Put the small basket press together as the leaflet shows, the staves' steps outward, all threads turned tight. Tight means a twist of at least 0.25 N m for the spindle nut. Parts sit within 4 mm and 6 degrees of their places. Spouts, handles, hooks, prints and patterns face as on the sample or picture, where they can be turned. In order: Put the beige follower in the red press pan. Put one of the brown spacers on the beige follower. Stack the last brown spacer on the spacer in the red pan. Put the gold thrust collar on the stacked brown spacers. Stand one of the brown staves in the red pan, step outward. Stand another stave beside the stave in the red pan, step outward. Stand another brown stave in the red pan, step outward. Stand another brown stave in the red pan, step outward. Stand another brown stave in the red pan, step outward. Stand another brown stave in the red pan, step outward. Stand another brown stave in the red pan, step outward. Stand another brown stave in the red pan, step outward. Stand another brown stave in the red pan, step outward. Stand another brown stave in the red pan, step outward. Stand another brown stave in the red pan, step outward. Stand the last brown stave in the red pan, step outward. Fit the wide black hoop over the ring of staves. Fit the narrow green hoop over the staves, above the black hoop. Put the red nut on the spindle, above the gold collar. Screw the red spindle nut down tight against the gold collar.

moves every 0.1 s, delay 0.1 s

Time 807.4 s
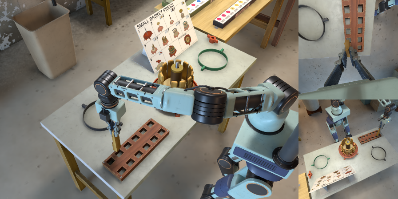C549 R467738420499600499593501462011e544651379

R539493553500470499500e508472517
R540494553501472499500e507474520
R539495552501473499500e506476522
R539495552501473499500e505478526
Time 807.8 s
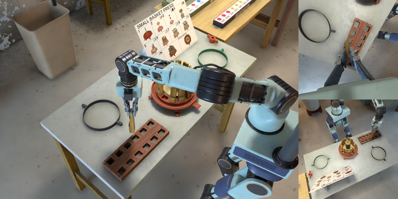C549 R484736443499600499600501504011e547639388

R538495552500474499500e505479529
R539495553500473499500e505480532
R539494553501473500500e506481533
R539494552501474500500e507483534
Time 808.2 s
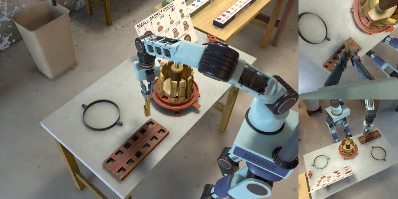C549 R500734466499600500591501542011e549629401

R538495551500474500500e507486536
R536496550500475500500e506489536
R530496541500479500500
R521497528501485499500
